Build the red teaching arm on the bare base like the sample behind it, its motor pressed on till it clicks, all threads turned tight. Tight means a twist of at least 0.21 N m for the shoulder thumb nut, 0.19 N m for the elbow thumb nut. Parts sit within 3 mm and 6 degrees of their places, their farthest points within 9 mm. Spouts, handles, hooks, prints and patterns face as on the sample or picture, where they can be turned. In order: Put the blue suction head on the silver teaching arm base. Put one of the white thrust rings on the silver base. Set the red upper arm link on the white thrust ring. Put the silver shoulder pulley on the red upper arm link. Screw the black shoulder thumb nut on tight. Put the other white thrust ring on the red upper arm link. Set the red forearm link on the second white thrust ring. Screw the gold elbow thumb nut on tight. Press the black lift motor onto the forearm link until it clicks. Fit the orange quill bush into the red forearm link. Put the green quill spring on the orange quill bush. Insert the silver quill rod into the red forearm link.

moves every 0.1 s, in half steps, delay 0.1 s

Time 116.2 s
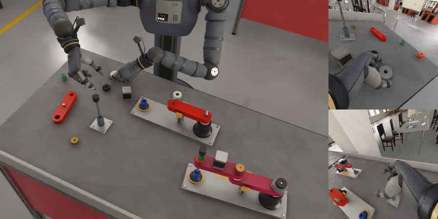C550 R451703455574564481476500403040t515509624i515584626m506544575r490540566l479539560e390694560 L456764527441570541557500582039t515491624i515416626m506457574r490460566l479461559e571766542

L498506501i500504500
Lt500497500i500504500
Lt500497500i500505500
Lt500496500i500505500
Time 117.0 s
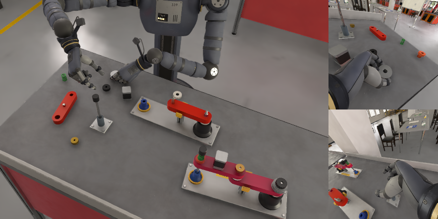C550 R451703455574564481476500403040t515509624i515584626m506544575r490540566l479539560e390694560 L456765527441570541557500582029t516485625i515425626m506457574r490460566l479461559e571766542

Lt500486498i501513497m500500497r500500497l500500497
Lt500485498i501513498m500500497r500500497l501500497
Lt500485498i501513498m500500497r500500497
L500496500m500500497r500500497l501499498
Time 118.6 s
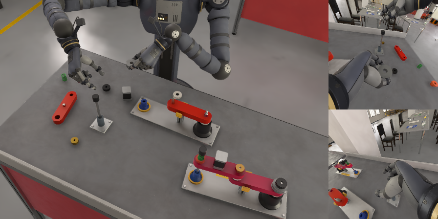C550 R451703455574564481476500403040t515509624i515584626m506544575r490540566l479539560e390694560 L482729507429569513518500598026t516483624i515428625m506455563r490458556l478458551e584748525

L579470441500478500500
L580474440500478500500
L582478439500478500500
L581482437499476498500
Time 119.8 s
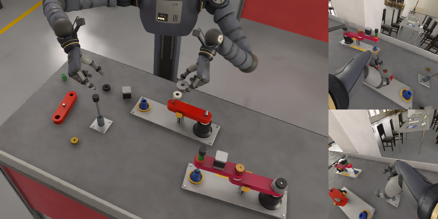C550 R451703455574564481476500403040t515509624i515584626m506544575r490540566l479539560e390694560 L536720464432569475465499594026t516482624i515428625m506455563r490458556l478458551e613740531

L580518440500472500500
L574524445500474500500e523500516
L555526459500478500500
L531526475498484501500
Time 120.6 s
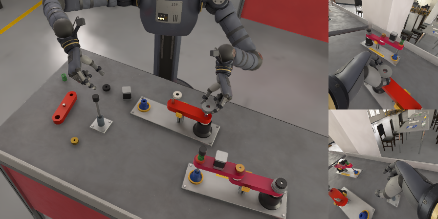C550 R451703455574564481476500403040t515509624i515584626m506544575r490540566l479539560e390694560 L556728449442570459442500581026t516482624i515428625m506455563r490458556l478458551e617742535

hold
hold
L500500500497500499500
L500506500
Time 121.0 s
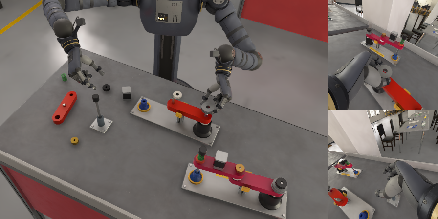C550 R451703455574564481476500403040t515509624i515584626m506544575r490540566l479539560e390694560 L556728449442570458442500581026t516482624i515428625m506455563r490458556l478458551e617742535

L500518500
L501528502
L503528501
L500520500
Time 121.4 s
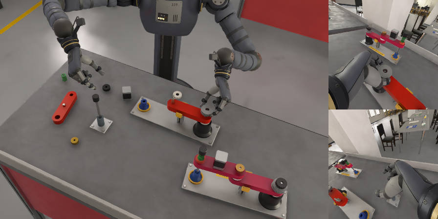C550 R451703455574564481476500403040t515509624i515584626m506544575r490540566l479539560e390694560 L556733449442569458442501581026t516482624i515428625m506455563r490458556l478458551e618745538

L500518500
L498518501
L500514500
L501508502
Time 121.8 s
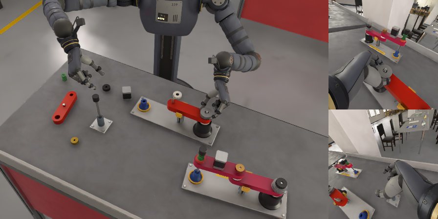C550 R451703455574564481476500403040t515509624i515584626m506544575r490540566l479539560e390694560 L556737448442569458442501581025t516482624i515428625m506455563r490458556l478458551e618746539

hold
hold
L500500500t499486498r500499500
hold
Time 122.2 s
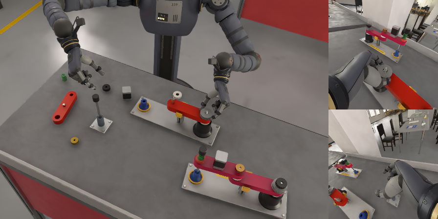C550 R451703455574564481476500403040t515509624i515584626m506544575r490540566l479539560e390694560 L556738448442569458442501581025t516482624i515427625m506455563r490458556l478458551e618747539

Lt499490499i501511498
Lt500496500i501504500
L500498500t500501500i500499500r500501500
Lt500502500i500498500
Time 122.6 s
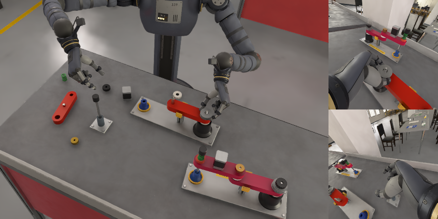C550 R451703455574564481476500403040t515509624i515584626m506544575r490540566l479539560e390694560 L556737448442569458442501581027t517483624i515427626m506455563r490457556l478458551e618747539

L501496502t500503500i500497500
L505486504t500504500i500496500
L509474506t500512500i500487500m500501505r500501504l500502504
L514462510t499518500i500480500m500502507l500501503
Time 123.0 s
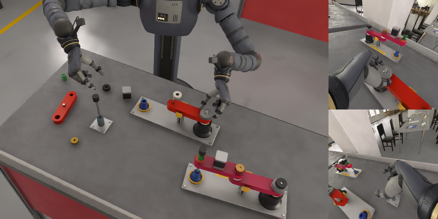C550 R451703455574564481476500403040t515509624i515584626m506544575r490540566l479539560e390694560 L557735449442569458442501581037t516489625i515419626m506456564r490458557l478459552e619745539

L515456512t499523498i500480499m500502507r500501507l501502506e514478493
L511462510i500483498m500500506l501500503e513480494
L506476506m500499504r500501504l500500503e507486496
L504488502m500499503r500500502l500500502
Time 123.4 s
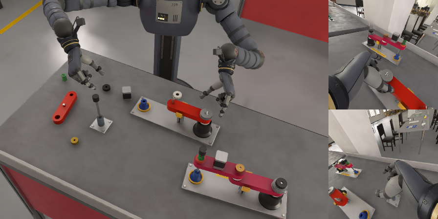C550 R451703455574564481476500403040t515509624i515584626m506544575r490540566l479539560e390694560 L559727451442569458442501581070t515512623i515395624m506457573r490460564l478460557e621741538

L501496502t500501500r500500502
hold
Ll500500501
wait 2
Li501500500m500500502
Li503500500m499498516l501501500
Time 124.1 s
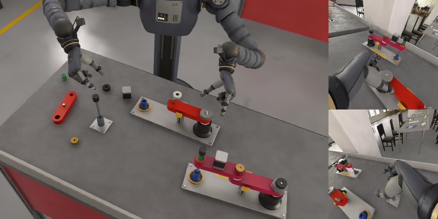C550 R451703455574564481476500403040t515509624i515584626m506544575r490540566l479539560e390694560 L560726451442569458442501581072t515513623i515395624m506457574r490460566l478460559e621741538

Li506499500m498485536
Li507499500m499453545
Lm501442532
Lm502460512l500500501
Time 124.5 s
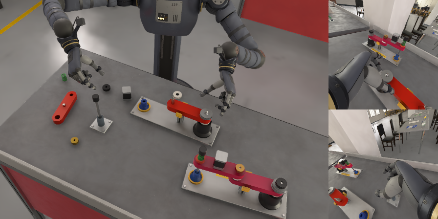C550 R451703455574564481476500403040t515509624i515584626m506544575r490540566l479539560e390694560 L560726451442569458442501581087t515513623i522394624m504427620r490460566l479461559e621741538

Lm501479501
hold
Lm500495500
hold
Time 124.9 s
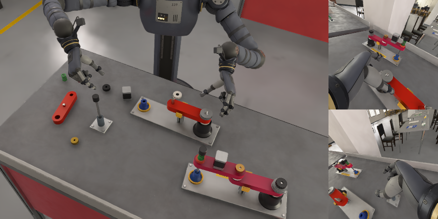C550 R451703455574564481476500403040t515509624i515584626m506544575r490540566l479539560e390694560 L560726451442569458442501581096t515513623i523394624m506394625r490460566l479461560e621741538

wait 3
L499492503500502500500t500489502i501511502m500506500
L494484506502508496500t500483501i501517501m500512500
L479478516504514492500t500485501i500515501m500512500
L457474526507518488500t500489500i500511500m500512500
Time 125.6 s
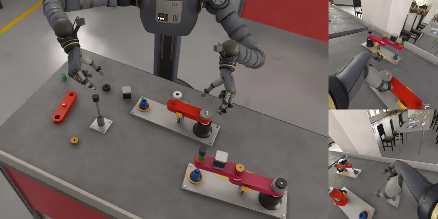C550 R451703455574564481476500403040t515509624i515584626m506544575r490540566l479539560e390694560 L559724452441571461445501584079t515499625i524408625m506403625r490460566l479461560e621740537

L429476537507524486500m500512500
L410480545509528485500t500494500i500505500m500506500
L401486546508528483500i500503500m500505500
L400490544506528484500i500501500m500501500l500500499
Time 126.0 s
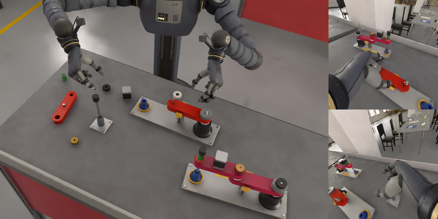C550 R451703455574564481476500403040t515509624i515584626m506544575r490540566l479539560e390694560 L539720463444580478464501593059t515490625i524417625m506415625r490460566l479461560e612734527

L400496544506526484500t500493500i500504500m500504500r500500498l500500498
L400500544505526482500t500499500i500501500m500501500r499500500l501500500e436474461
L398502545503526483500t500494500i500504500m500504500r500500499l500500499e434474465
L400504544503526483500t500503500i500499500m500501500r500500501l500500501e430478470
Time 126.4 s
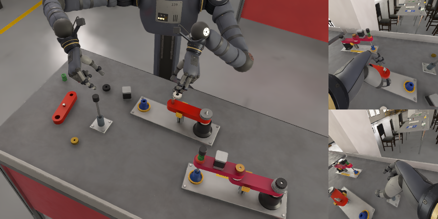C550 R451703455574564481476500403040t515509624i515584626m506544575r490540566l479539560e390694560 L517720473452587491483501599052t515486625i524419626m506418625r490460565l479461559e597729518

L400510544502524484500e423480474
L398512545502524484500m500499500e424478478
L397514544502526484500e438458478
L399518543499526484500e450434478
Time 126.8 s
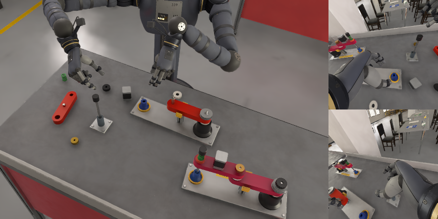C550 R451703455574564481476500403040t515509624i515584626m506544575r490540566l479539560e390694560 L495723483463593501503500600055t515489625i524418625m506418625r490460566l479461560e581723513

L401524543499526484500e447430482
L401528543499526484500e434452491
L403532542497524485500e421476499
L403538542496524486500e421476504
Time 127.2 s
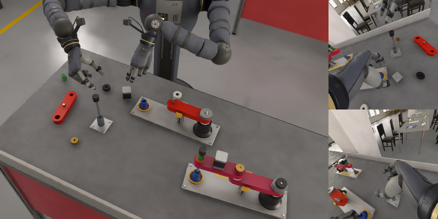C550 R451703455574564481476500403040t515509624i515584626m506544575r490540566l479539560e390694560 L474729493476597505522500598055t515489625i524418625m506418625r490460566l479461560e567712510

L407546540495526484500e430456506
L413554538495526484500e430452510
R501498502 L421566533493528486500e433480515
L430576529493528486500e438506519
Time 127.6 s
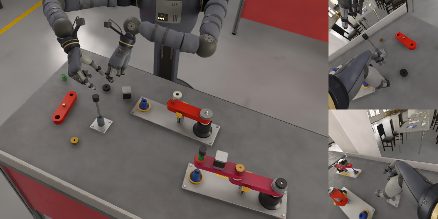C550 R451703455574564481476500403040t515509624i515584626m506544575r490540566l479539560e390694560 L457739500488599505539500592055t515489625i524418625m506418625r490460566l479461560e554705512

L449576521494524487500
L468570514493520490500
L486554507494514494500
L496536505497508495500
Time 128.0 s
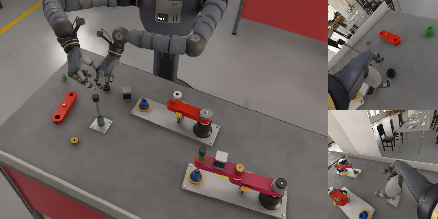C550 R450703455574564481476500403040t515509624i515584626m506544575r490540566l479539560e390694560 L447756504499600501555500584055t515489625i524418625m506418625r490460566l479461560e542709516

L500516500499504498500
L500506500
hold
L502500499500500500500
